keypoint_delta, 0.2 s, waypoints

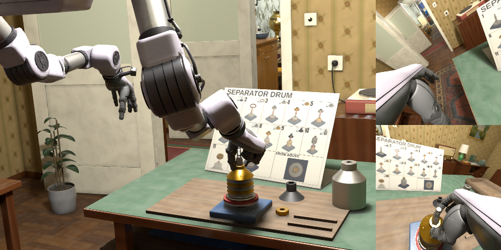R 112 429 1370, -18 92 34, 90 2 43, 14, tips 14 26 124, 22 65 125, 5 45 63, -12 43 55, -28 41 51. L -224 351 1777, 0 100 0, -21 0 -98, 96, tips 15 12 123, 26 -105 124, 5 -106 125, -16 -106 122, -40 -102 103. Base. Camera 575, -1 22 97, 100 6 0

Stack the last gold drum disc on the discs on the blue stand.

R515478487495502488507502498t501494500i501507500m500499503r500499503l500499502 L500500500 B500500500
